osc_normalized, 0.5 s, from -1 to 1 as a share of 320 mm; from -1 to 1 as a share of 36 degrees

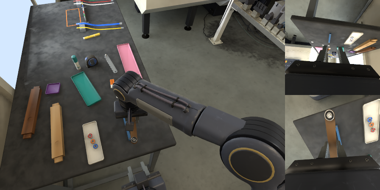R 590 1 138, 0 0 -100, 21 98 0, 24. L 413 37 152, 72 2 -69, -3 100 0, 33. Base. Camera 322 48 714, 53 -18 -83, -31 -95 0

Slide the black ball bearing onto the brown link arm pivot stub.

[-0.001, 0.001, 0.000, 0.000, 0.000, 0.000, 1.00, -0.001, 0.001, 0.000, 0.000, 0.000, 0.000, 0.40, 0.030, -0.313, 0.297]
